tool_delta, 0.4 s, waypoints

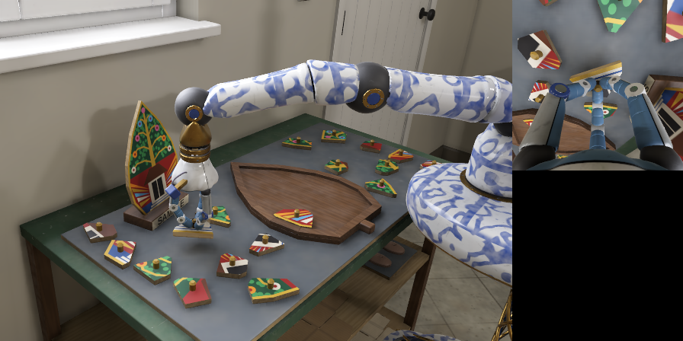R -94 576 887, 1 100 0, -63 0 78, 7, tips 0 -11 146, 11 6 146, -10 6 146. Base. Camera 653, 3 45 89, 100 -6 0

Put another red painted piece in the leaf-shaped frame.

R367459481500500462493t500508496i490494494m510494494 B500500500
